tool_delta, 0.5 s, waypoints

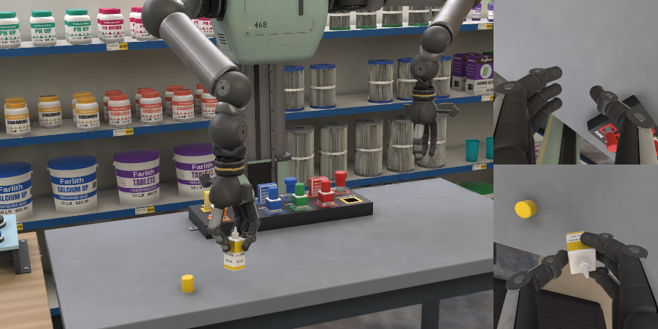R -43 514 1344, 0 100 -1, 72 0 69, 27, tips 0 -17 144, 23 15 145, 0 28 148, -23 14 145. L 472 469 1889, 0 100 -1, -43 -1 -90, 36, tips 0 28 145, 23 -26 147, 0 -26 147, -23 -25 147. Base. Camera 608, -1 25 97, 100 3 0

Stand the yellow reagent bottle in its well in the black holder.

R513571414500500487486t500499500i500503501m500485496r500504500 L500500500500500500499t500500500i500500500m500500500r500500500 B500500500
